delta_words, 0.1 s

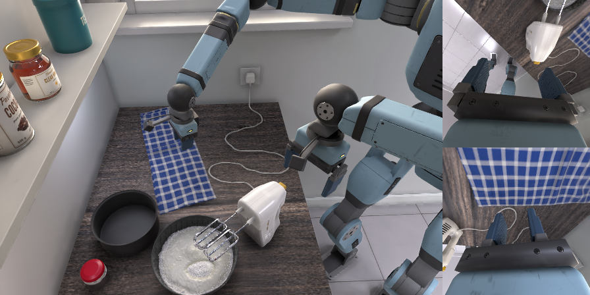R -132 665 719, -8 99 9, -51 -12 85, 40. L 182 512 441, -11 99 -9, -63 0 78, 94. Camera 842, -1 70 72, 100 2 0

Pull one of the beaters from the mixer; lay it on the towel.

R right 18 up 12 near 48 tipnear 1 ccw 2 tipright 1 L left 4 down 29 away 9 tipnear 1 ccw 1 tipleft 1
